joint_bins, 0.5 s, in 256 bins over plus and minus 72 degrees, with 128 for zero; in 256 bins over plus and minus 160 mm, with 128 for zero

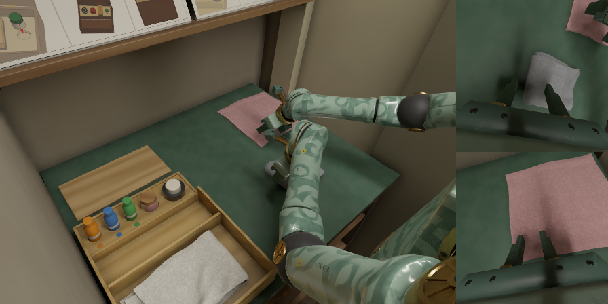R joints 49 22 -54 57 40 -56 -127, 652 -241 838, 60 -3 -80, -2 -100 2, 32. L joints 35 -12 -53 72 39 -96 -96, 455 -111 858, 31 -18 -93, -2 -98 18, 54. Torso joints 402. Base. Camera 135 416 1495, 53 -50 -69, -66 -75 4

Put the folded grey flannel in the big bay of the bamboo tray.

128 128 128 127 127 130 128 73 129 127 127 123 127 131 127 124 128 128 128 128
